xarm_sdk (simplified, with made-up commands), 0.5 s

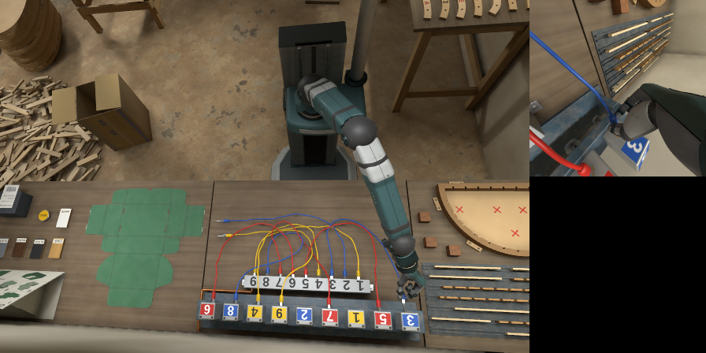R 759 276 152, 66 -36 -66, 15 93 -35, 0, tips 13 39 123, 15 64 125, 7 45 63. Base. Camera 811 -19 1388, -37 -14 -92, -2 99 -14
arm.set_servo_cartesian([759.1, 276.3, 151.6, -152.4, 41.7, -170.1])
arm.set_gripper_position(0)
arm.move_thumb(12.6, 39.4, 123.1)
arm.move_index(15.1, 63.6, 125.1)
arm.move_middle(6.7, 44.6, 62.7)
base.move(0.0, 0.0, 0.0)

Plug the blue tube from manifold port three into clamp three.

arm.set_servo_cartesian([765.8, 275.2, 153.2, -152.3, 41.7, -170.6])
arm.move_thumb(13.4, 46.0, 121.0)
arm.move_index(16.2, 56.0, 122.8)
arm.move_middle(6.7, 44.5, 62.9)
